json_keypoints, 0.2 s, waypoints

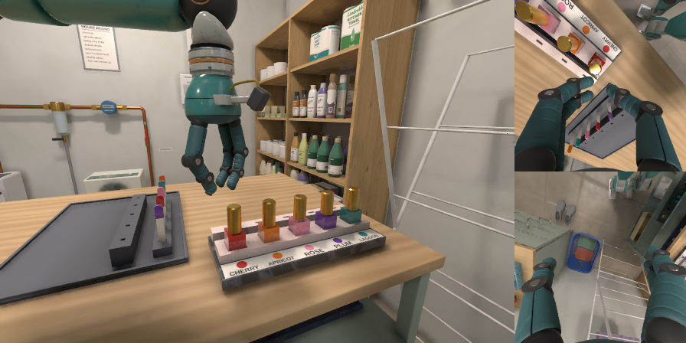R 329 -270 377, 0 0 -100, 0 100 0, 126, tips 0 -75 146, 12 74 147, -12 74 147. L 355 335 143, 1 0 -100, -97 -24 -1, 18, tips 0 17 145, 12 -17 147, -12 -17 146. Base. Head 45 14. Camera 174 67 239, 68 69 -25, 71 -70 0
{"right": {"points": [329.5, -269.8, 496.7, 329.4, -342.9, 376.7, 329.2, -196.8, 376.7], "thumb": [0.0, -74.9, 145.6], "index": [11.5, 73.7, 146.7], "middle": [-11.5, 73.7, 146.7]}, "left": {"points": [354.1, 334.5, 263.2, 337.2, 330.1, 143.0, 373.7, 339.0, 143.4], "thumb": [0.0, 17.5, 145.3], "index": [11.5, -17.2, 146.7], "middle": [-11.5, -17.2, 146.4]}, "base": [0.0, 0.0, 0.000], "head": [0.792, 0.250]}

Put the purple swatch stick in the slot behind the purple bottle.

{"right": {"points": [329.2, -269.9, 497.0, 329.1, -343.0, 377.0, 328.9, -196.9, 377.0], "index": [11.5, 73.6, 146.8], "middle": [-11.5, 73.6, 146.8]}, "left": {"points": [347.8, 344.2, 265.5, 335.0, 338.3, 145.4, 363.1, 350.4, 145.7], "thumb": [0.0, 12.1, 143.1], "index": [11.5, -12.0, 145.1], "middle": [-11.5, -12.4, 144.8]}, "base": [-0.1, 0.1, 0.000], "head": [0.790, 0.250]}
